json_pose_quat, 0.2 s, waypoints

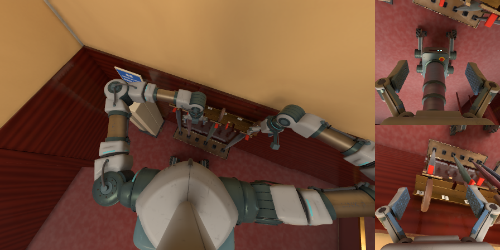R 342 -354 914, -1 1 -100, 0 100 1, 96. L 385 -12 885, 0 1 -100, 0 -100 -1, 96. Base. Head 6 69. Camera 111 -5 1553, 35 4 -93, 11 -99 -1
{"right": {"position": [0.342, -0.354, 0.914], "rotation": [0.003, 0.000, -1.000, -0.003], "gripper": 0.096}, "left": {"position": [0.385, -0.012, 0.885], "rotation": [0.003, -1.000, -0.001, 0.002], "gripper": 0.096}, "base": [0.000, 0.000, 0.000], "head": [0.106, 1.200]}

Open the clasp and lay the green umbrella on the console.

{"right": {"position": [0.340, -0.353, 0.915], "rotation": [0.000, 0.000, -1.000, 0.000]}, "left": {"position": [0.383, -0.011, 0.886], "rotation": [0.001, -1.000, -0.001, 0.000]}, "base": [-0.015, 0.026, -0.052]}
